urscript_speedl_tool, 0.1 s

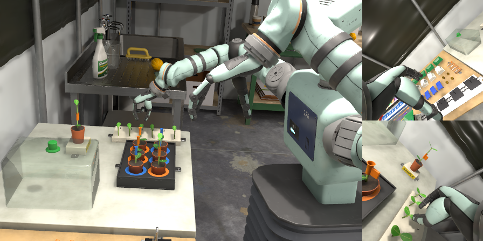R -109 606 1402, 0 100 0, -100 0 9, 9, tips 13 24 104, 13 54 106, 6 37 62. L 89 270 669, 0 100 0, 99 0 13, 81, tips 13 10 103, 18 -89 104, 3 -90 105. Base. Camera 704, 3 40 92, 100 -7 0

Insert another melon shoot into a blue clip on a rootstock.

speedl(in_tool([-0.001, 0.001, 0.038, 0.00, 0.00, 0.00]), a=5) # right
rq_move(226) # right
set_thumb([0.000, 0.000, 0.000]) # right
set_index([0.000, 0.000, 0.000]) # right
set_middle([0.000, 0.000, 0.000]) # right
speedl(in_tool([0.000, 0.000, 0.000, 0.00, 0.00, 0.00]), a=5) # left
rq_move(0) # left
set_thumb([0.000, 0.000, 0.000]) # left
set_index([0.000, 0.000, 0.000]) # left
set_middle([0.000, 0.000, 0.000]) # left
set_base([0.000, 0.000, 0.00])
